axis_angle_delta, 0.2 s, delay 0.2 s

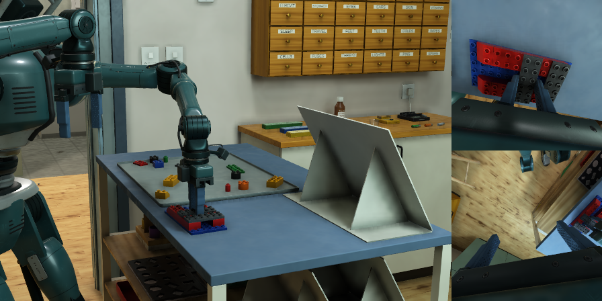R 366 -194 287, 0 0 -100, 0 100 0, 110. L 509 91 38, 1 -1 -100, 70 -72 1, 31. Base. Camera 1049 -1260 503, -32 92 -21, 95 32 0

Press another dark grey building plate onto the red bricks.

right position: 0.2 0.0 0.0; rotation: 0.01 1.00 0.00 0.2
left position: 0.0 0.0 0.0; rotation: -0.32 0.95 0.00 0.5; gripper: 4.6
